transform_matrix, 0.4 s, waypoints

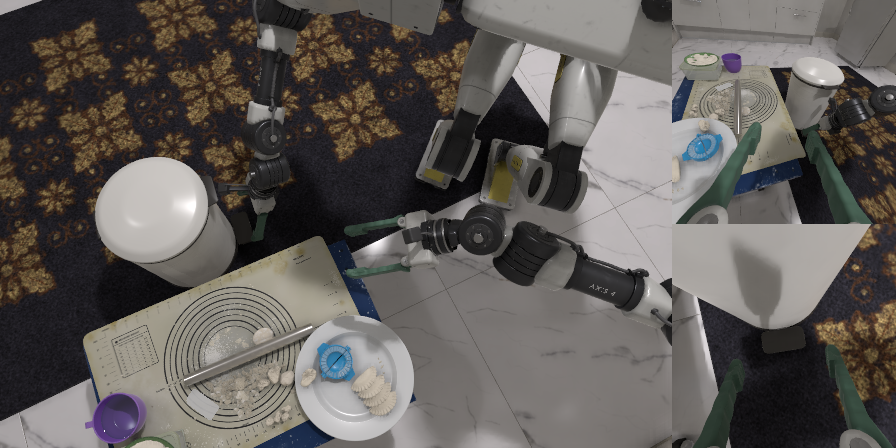R 425 -555 129, 22 -27 -94, -78 -63 0, 124. L 507 -238 450, 32 -79 -52, -93 -37 0, 70. Camera 730 -209 1330, -29 -9 -95, -34 94 1
right matrix: 0.591 -0.777 0.216 0.425 -0.730 -0.629 -0.267 -0.555 0.343 0.000 -0.939 0.129; gripper: 0.124
left matrix: 0.193 -0.927 0.320 0.507 -0.487 -0.374 -0.789 -0.238 0.852 -0.003 -0.524 0.450; gripper: 0.070

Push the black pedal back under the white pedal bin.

right matrix: 0.592 -0.776 0.216 0.402 -0.729 -0.631 -0.266 -0.527 0.343 0.000 -0.939 0.207
left matrix: 0.194 -0.927 0.320 0.507 -0.487 -0.374 -0.789 -0.238 0.851 -0.003 -0.524 0.450
